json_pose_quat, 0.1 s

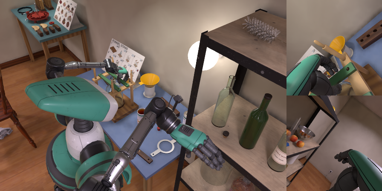R 316 -358 1380, 22 -43 -88, 40 -78 48, 96, tips 15 -12 123, 21 106 124, 4 106 125, -13 107 122, -28 104 102. L 418 599 985, -1 16 -99, -96 -27 -4, 31, tips 14 -24 124, 24 -70 125, 5 -70 126, -10 -42 58, -21 -40 53. Base. Camera -65 -680 2045, 34 67 -66, 89 -45 1
{"right": {"position": [0.316, -0.358, 1.380], "rotation": [0.242, 0.942, 0.225, 0.058], "gripper": 0.096, "thumb": [0.015, -0.012, 0.123], "index": [0.021, 0.106, 0.124], "middle": [0.004, 0.106, 0.125], "ring": [-0.013, 0.107, 0.122], "little": [-0.028, 0.104, 0.102]}, "left": {"position": [0.418, 0.599, 0.985], "rotation": [0.060, -0.795, 0.601, 0.050], "gripper": 0.031, "thumb": [0.014, -0.024, 0.124], "index": [0.024, -0.070, 0.125], "middle": [0.005, -0.070, 0.126], "ring": [-0.010, -0.042, 0.058], "little": [-0.021, -0.040, 0.053]}, "base": [0.000, 0.000, 0.000]}

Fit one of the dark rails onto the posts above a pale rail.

{"right": {"position": [0.316, -0.358, 1.379]}, "left": {"position": [0.418, 0.598, 0.992], "gripper": 0.033, "thumb": [0.015, -0.023, 0.124], "index": [0.024, -0.071, 0.125], "middle": [0.006, -0.070, 0.126], "ring": [-0.010, -0.042, 0.062], "little": [-0.021, -0.039, 0.058]}}
